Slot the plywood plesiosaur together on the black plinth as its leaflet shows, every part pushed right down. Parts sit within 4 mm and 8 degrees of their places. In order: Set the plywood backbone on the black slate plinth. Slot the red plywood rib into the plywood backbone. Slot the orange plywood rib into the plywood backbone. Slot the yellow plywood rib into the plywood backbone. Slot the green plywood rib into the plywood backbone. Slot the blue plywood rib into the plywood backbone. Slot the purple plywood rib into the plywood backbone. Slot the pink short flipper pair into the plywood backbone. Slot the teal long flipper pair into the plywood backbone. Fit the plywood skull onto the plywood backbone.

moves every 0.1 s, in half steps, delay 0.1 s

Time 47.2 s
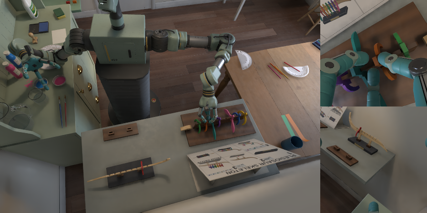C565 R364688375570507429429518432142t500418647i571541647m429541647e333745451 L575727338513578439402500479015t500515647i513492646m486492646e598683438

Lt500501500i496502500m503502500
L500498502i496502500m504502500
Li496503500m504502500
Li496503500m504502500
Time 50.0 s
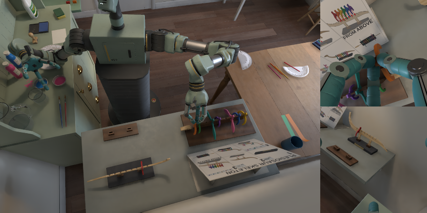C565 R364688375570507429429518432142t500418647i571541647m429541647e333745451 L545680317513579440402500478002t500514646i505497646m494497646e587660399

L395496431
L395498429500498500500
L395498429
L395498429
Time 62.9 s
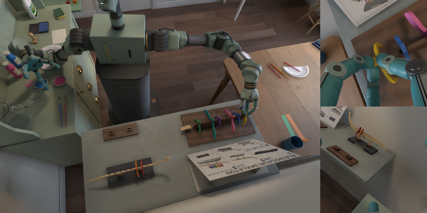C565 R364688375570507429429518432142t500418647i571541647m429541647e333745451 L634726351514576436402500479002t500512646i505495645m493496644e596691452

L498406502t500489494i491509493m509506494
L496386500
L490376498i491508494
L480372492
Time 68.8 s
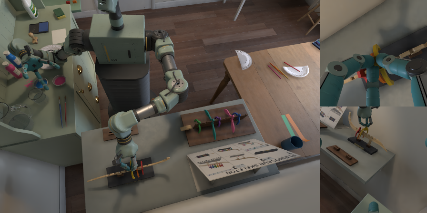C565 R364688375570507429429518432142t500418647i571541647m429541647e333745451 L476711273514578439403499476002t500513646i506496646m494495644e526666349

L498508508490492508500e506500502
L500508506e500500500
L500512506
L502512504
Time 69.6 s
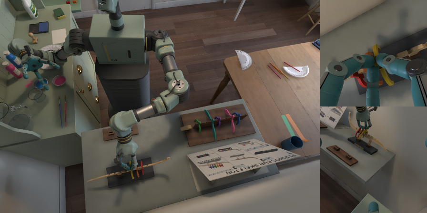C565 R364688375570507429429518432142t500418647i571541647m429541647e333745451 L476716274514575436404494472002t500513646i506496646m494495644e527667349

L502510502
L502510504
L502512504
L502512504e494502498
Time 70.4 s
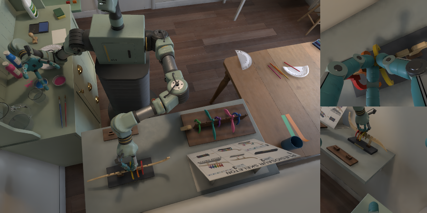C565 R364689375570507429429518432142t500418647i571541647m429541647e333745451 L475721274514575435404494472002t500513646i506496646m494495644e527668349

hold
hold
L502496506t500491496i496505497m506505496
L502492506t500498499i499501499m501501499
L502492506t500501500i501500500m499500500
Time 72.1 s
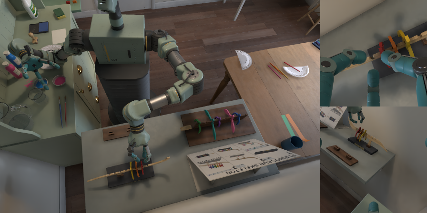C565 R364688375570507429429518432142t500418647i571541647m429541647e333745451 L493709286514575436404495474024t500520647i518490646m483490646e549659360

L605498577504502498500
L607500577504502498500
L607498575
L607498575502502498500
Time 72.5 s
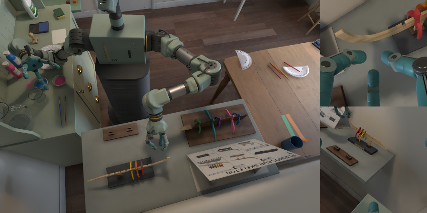C565 R364688375570507429429518432142t500418647i571541647m429541647e333745451 L513709300514576436403496475024t500520647i518490646m483490646e568659374

L607498575502502498500
L607498577502502498500
L605498577502502498500
L605498577502502498500
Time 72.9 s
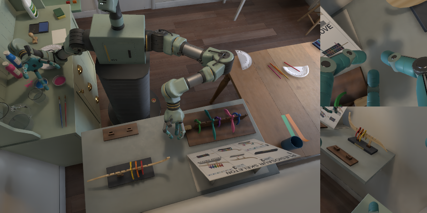C565 R364688375570507429429518432142t500418647i571541647m429541647e333745451 L530709312513576437403497476024t500520647i518490646m483490646e581662388

L605500575504502498500
L605500575504502498500
L601502573502502498500
L587520565502502498500
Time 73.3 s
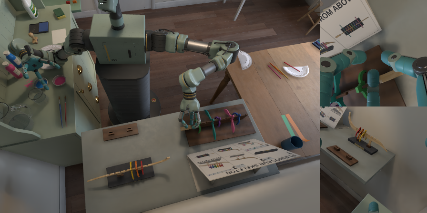C565 R364688375570507429429518432142t500418647i571541647m429541647e333745451 L549710326513577438403499478024t500520647i518490646m483490646e593669410

L569540551
L542552531
L518548514
L504530504
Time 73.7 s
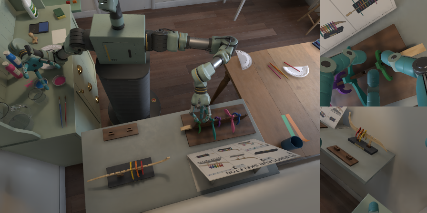C565 R364688375570507429429518432142t500418647i571541647m429541647e333745451 L563716336513578438402500479024t500520647i518490646m483490646e597678427

L500512502
hold
hold
hold
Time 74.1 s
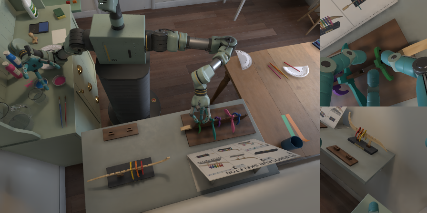C565 R364688375570507429429518432142t500418647i571541647m429541647e333745451 L563720336513578438402500479024t500520647i518490646m483490646e597679428

hold
L498498502
L496498500
hold
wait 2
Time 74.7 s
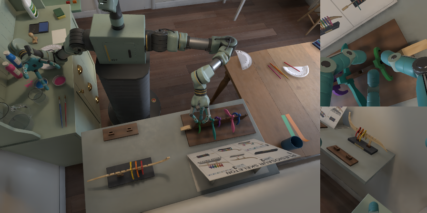C565 R364688375570507429429518432142t500418647i571541647m429541647e333745451 L563720336513578438402500479024t500520647i518490646m483490646e597679428

L506504504
L512514506
L516522506
L512524504
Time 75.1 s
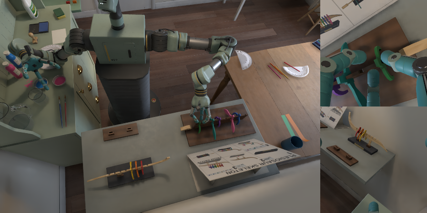C565 R364688375570507429429518432142t500418647i571541647m429541647e333745451 L564722336513578438402500479024t500520647i518490646m483490646e598680429

L508522504
L502520502
L500512502
hold
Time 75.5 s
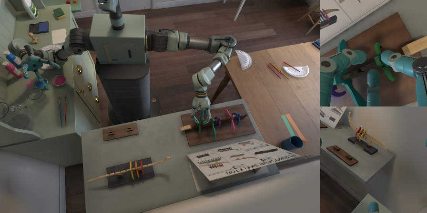C565 R364688375570507429429518432142t500418647i571541647m429541647e333745451 L565726336513578438402500479024t500520647i518490646m483490646e598681430

hold
Lt500495500i497502501m503502501
Li496502500
Lt500495500i496502500m504503500
Lt500495500i495503500m505503500
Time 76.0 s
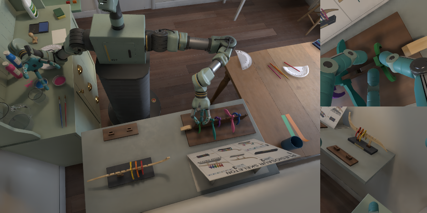C565 R364688375570507429429518432142t500418647i571541647m429541647e333745451 L565727336513578438402500479018t500516647i515491647m485491647e598681430

Lt500497500i496503500m505503500
Lt500500499i495503500m505503500
Li495503499m505503499
Li495503500m505503500
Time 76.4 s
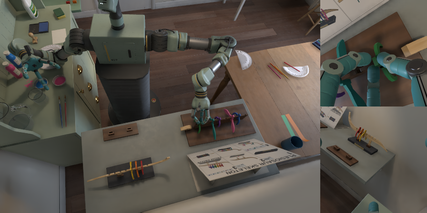C565 R364688375570507429429518432142t500418647i571541647m429541647e333745451 L565727336513578438402500479010t500514647i511494647m490494647e598681430

Li495503500m505503500
Lt500497499i497502498m503502498
Lt500491496i490505493m510506493
Lt500486493i484509487m516509487
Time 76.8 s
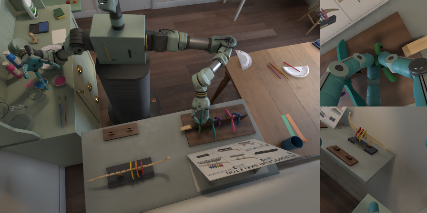C565 R364688375570507429429518432142t500418647i571541647m429541647e333745451 L565727336513578438402500479005t500516647i507496647m493496648e598681430

L500496502t500485492i483510487m517510486
L500480502i483510488
L500460502m517510488
L500430502
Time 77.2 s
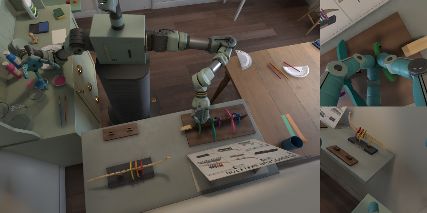C565 R364688375570507429429518432142t500418647i571541647m429541647e333745451 L565725336513578438402500479002t500514646i506497645m495497645e598681430

L498408502
L496390500
L488382494
L466388482e489442448
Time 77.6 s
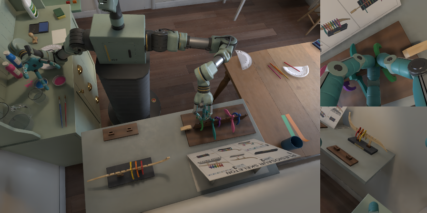C565 R364688375570507429429518432142t500418647i571541647m429541647e333745451 L565711336513578438402500479002t500514646i506497645m495497645e597678429

L444402465
L423432449
L407460439
L397482435
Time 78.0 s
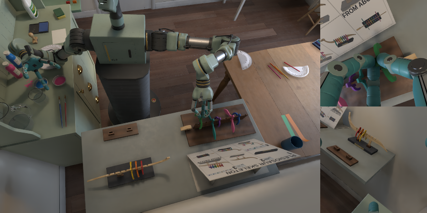C565 R364688375570507429429518432142t500418647i571541647m429541647e333745451 L555693329513578438402500479002t500514646i506497645m495497645e592664412

L395492433500500500500
L395496433t500486493
L395498433500498500500
L395498433
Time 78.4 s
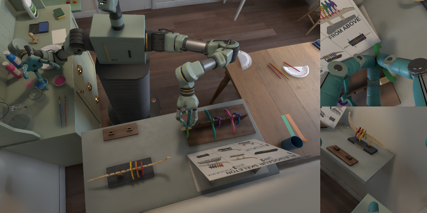C565 R364688375570507429429518432142t500418647i571541647m429541647e333745451 L535692316514578439402500478002t500514646i506497645m495497645e581655392

L395498433
L397496433
L397496435500500502500
L397496435
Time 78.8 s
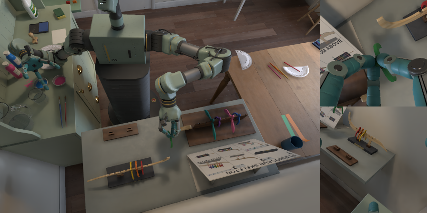C565 R364688375570507429429518432142t500418647i571541647m429541647e333745451 L519692305515578439403501477001t500514646i506497645m495497645e569651378

L397498435
L397498433
L397498433500500500500
L397496433500498500500
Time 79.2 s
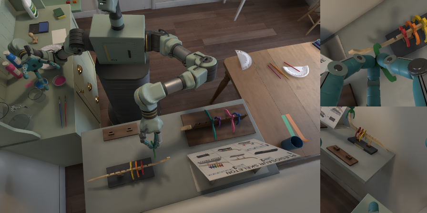C565 R364688375570507429429518432142t500418647i571541647m429541647e333745451 L497692290514579440403500477001t500514646i506497645m495497645e546649362

L397496435
L401500435
L407508439
L431532453
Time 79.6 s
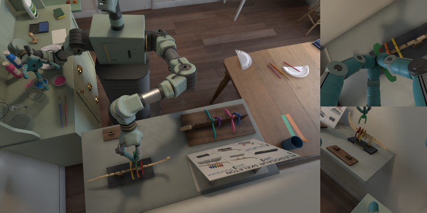C565 R364689375570507429429518432142t500418647i571541647m429541647e333745451 L480692279515579441403501476001t500514646i506497645m495497645e529649355

L456558471
L482574488
L496576498
L502566502
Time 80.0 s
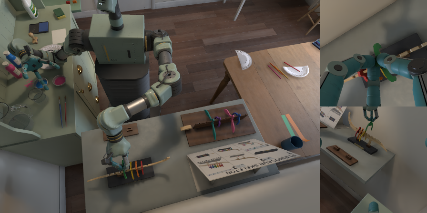C565 R364689375570507429429518432142t500418647i571541647m429541647e333745451 L469703272515579441403500476001t500514646i506497645m495497645e517658350

L502550502
L502526504
L502510504
hold
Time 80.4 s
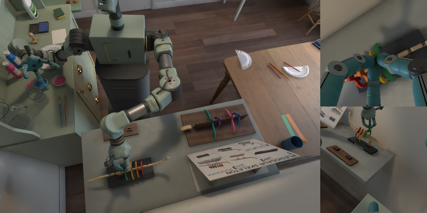C565 R364688375570507429429518432142t500418647i571541647m429541647e333745451 L469711272515579440403500476001t500514646i506497645m495497645e518662349

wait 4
L504496502
hold
hold
L504500504
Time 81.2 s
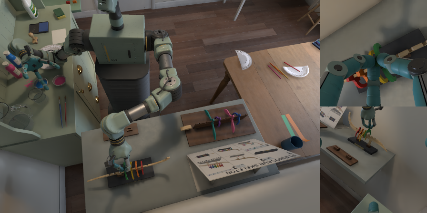C565 R364689375570507429429518432142t500418647i571541647m429541647e333745451 L470711272515579440403500476001t500514646i506497645m495497645e518662349

L504504504
L504508504500502500500
L504510502
L504512502
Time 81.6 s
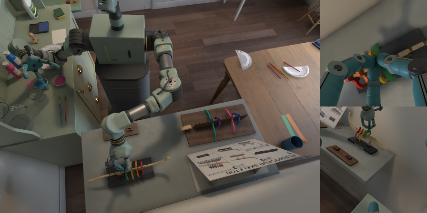C565 R364688375570507429429518432142t500418647i571541647m429541647e333745451 L470713272514579440403500477001t500514646i506497645m495497645e519663349

L502512502
L502512504
L502512504
L502512504
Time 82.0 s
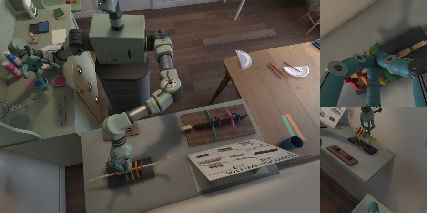C565 R364688375570507429429518432142t500418647i571541647m429541647e333745451 L470715272514579440403500477001t500514646i506497645m495497645e519664348

L502510502
L502510502
L502510502
L502510504
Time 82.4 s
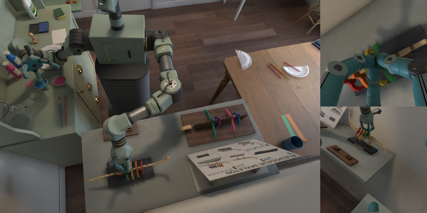C565 R364688375570507429429518432142t500418647i571541647m429541647e333745451 L470718272514579440403500477001t500514646i506497645m495497645e519665348

L502510504
L502512502
L502512502
L502508502
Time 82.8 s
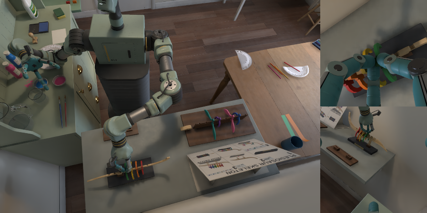C565 R364688375570507429429518432142t500418647i571541647m429541647e333745451 L470720272514579440403500477001t500514646i506497645m495497645e519667348

hold
hold
Li484509489m516509489
L504494506t500493497i492505495m508505495
L504492506t500501500i500501500m500501500
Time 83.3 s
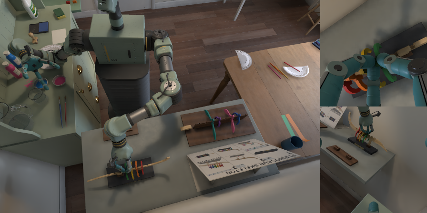C565 R364688375570507429429518432142t500418647i571541647m429541647e333745451 L470721272514579440403500477002t500514646i506497645m495497646e519668348

Lt500502500i501499500m499499500
L502494504t500502500i502499500m498499500
Lt500503499i503498499m497498499
L500494502t500507500i509495500m491495500
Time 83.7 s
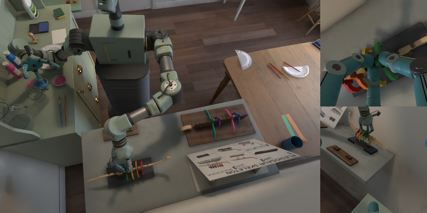C565 R364688375570507429429518432142t500418647i571541647m429541647e333745451 L470720272514579440403500477007t500517646i508496646m492496646e520667348

L502482500t500506500m491495500
L504462500t500501501i507496501m493496501
L512432506m496498501
L526412514
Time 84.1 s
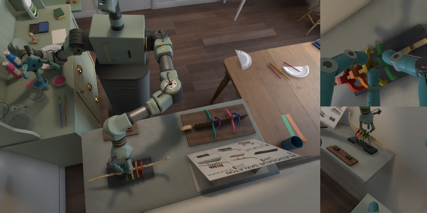C565 R364689375570507429429518432142t500418647i571541647m429541647e333745451 L470717272514579440403500477023t500522647i516491646m484491646e519665348

L556412531
L585432545m499499500e586462531
L607462555500500500500
L617484558498500500500
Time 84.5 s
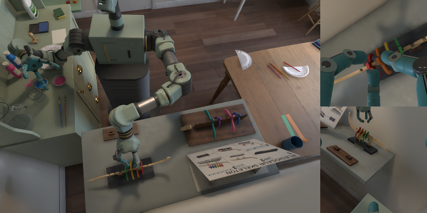C565 R364689375570507429429518432142t500418647i571541647m429541647e333745451 L481703278514579440403500477024t500521647i517490646m482490646e528656352

L619496560
L619498560
L617498562
L617498562
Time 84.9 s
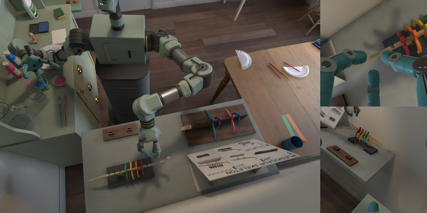C565 R364688375570507429429518432142t500418647i571541647m429541647e333745451 L505702290514578439403500477025t500521647i517490646m482490646e555655365

L617498562500500500500
L619498562
L619500562
L619498560500500498500
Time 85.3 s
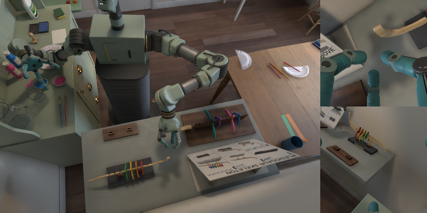C565 R364688375570507429429518432142t500418647i571541647m429541647e333745451 L526702301514578439403500478025t500521647i517490646m482490646e574658380

L617498560498500498500
L617498560
L617498562
L617498562500500500500
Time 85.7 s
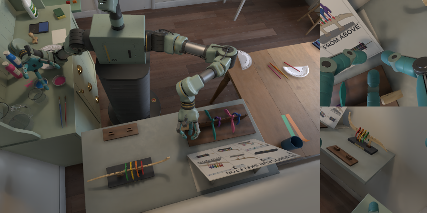C565 R364688375570507429429518432142t500418647i571541647m429541647e333745451 L548702311514577438403500478025t500521647i517490646m482490646e587664399

L617500562
L617498560
L617498560498500500500
L615498560
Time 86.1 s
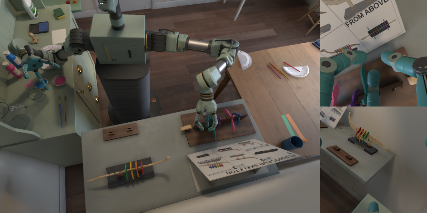C565 R364688375570507429429518432142t500418647i571541647m429541647e333745451 L567702321514577438402500478025t500521647i517490646m482490646e594670414

L615498562
L615498562
L617498562
L615498560498502500500
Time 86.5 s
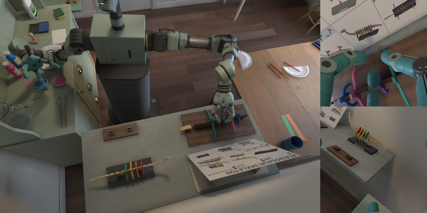C565 R364688375570507429429518432142t500418647i571541647m429541647e333745451 L591702333514576437402500478025t500521647i517490646m482490646e598680435

L615500560
L613502560
L605516555e495530542
L591534549e495530536
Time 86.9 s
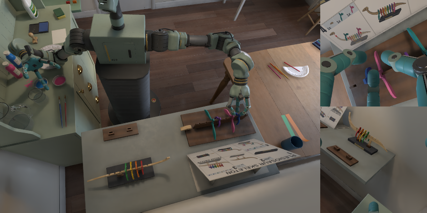C565 R365688375570507429429518432142t500418647i571541647m429541647e333745450 L612703343513576436402499479025t500521647i517490646m482490646e597686445

L567558537e493532536
L546572525
L522572514
L508558508
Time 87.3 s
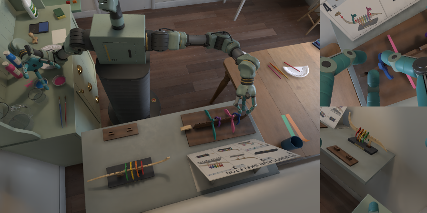C565 R365688375570507429429518432142t500418647i571541647m429541647e333745451 L622716348513576436402499479025t500521647i517490646m482490646e596691451

L500532504
L498512502
hold
hold
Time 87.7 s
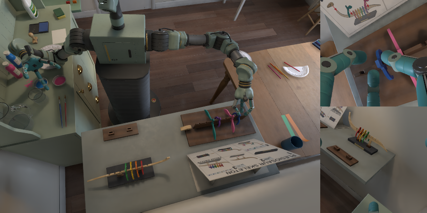C565 R365688375570507429429518432142t500418647i571541647m429541647e333745451 L622720348513576436402500479025t500521647i517490646m482490646e596692452

hold
hold
L498496502
L496496502
hold
L496496502
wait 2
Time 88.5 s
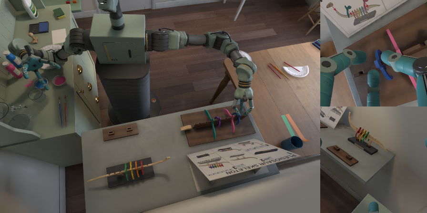C565 R365688375570507429429518432142t500418647i571541647m429541647e333745451 L622720348513576436402500479025t500521647i517490646m482490646e596692452

hold
L506510504
L514524506498500498500
L514534506
L508530504
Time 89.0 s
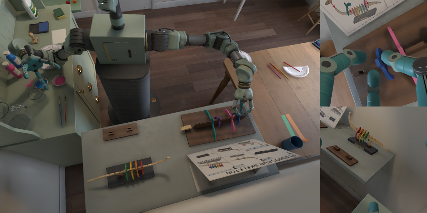C565 R364688375570507429429518432142t500418647i571541647m429541647e333745451 L623723349514575436402500479025t500521647i517490646m482490646e596692453

L502520502
hold
hold
Lt500495500i497502500m503502500
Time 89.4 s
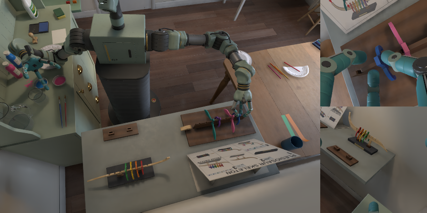C565 R365688375570507429429518432142t500418647i571541647m429541647e333745451 L624727349514575436402500479025t500521647i517490646m482490646e596693453

Li496502500m504502500
L498496502t500494500m504502500
Lt500494500i496502500m504503500
L498496502t500499499i496502500m504503500
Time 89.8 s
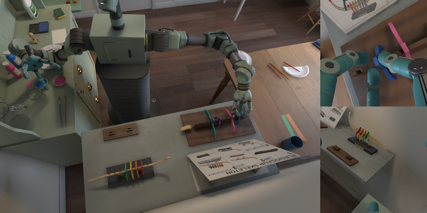C565 R364688375570507429429518432142t500418647i571541647m429541647e333745451 L624727349514575436402500479015t500515647i513492646m486492647e596693453

Lt500500499i496502500m500500499
Li496502500m500500499
Li496502500
Li496503500
